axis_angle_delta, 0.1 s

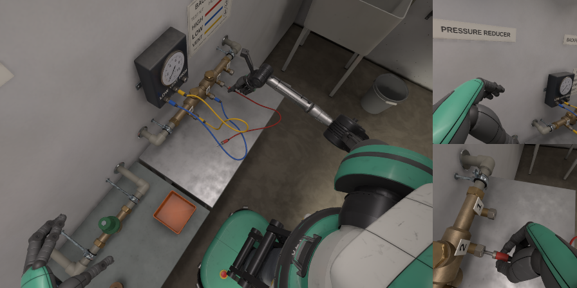R 519 -484 131, 52 40 -75, -3 -87 -49, 0, tips 16 37 124, 16 59 126, 7 44 70, -10 41 62, -22 40 56. L 458 223 488, 21 -73 -65, -91 9 -40, 96, tips 15 12 123, 21 -106 124, 4 -106 125, -13 -107 122, -28 -104 102. Base. Camera 273 119 990, 17 -37 -91, -83 -55 7

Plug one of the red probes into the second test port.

right position: 0.6 0.0 0.2; rotation: -0.13 0.86 0.48 2.1; thumb: 0.1 1.1 -0.4; index: 0.2 -1.4 -0.5; middle: 0.0 0.0 -0.3; ring: 0.0 0.0 -0.2; little: 0.1 0.1 -0.2
left position: 0.0 0.0 0.0
base: 0.0 0.0 0.0
